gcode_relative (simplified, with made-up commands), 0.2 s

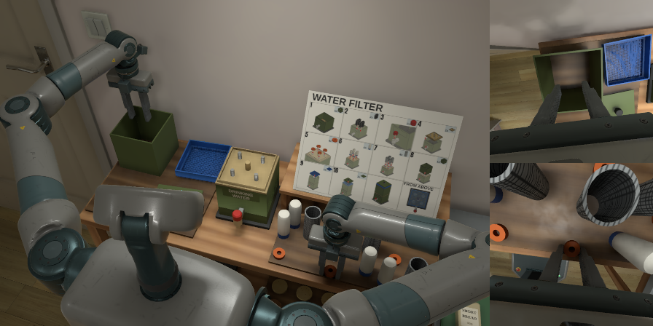R 447 -229 22, 0 0 -100, 3 -100 0, 33. L 697 467 198, 0 0 -100, 6 -100 0, 46. Base. Camera -257 -295 1175, 64 27 -72, 35 -94 -4

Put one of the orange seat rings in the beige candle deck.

T1 G91 G1 X1.4 Y1.8 Z21.7 A0.2 B-0.1 C-0.3 S28.0
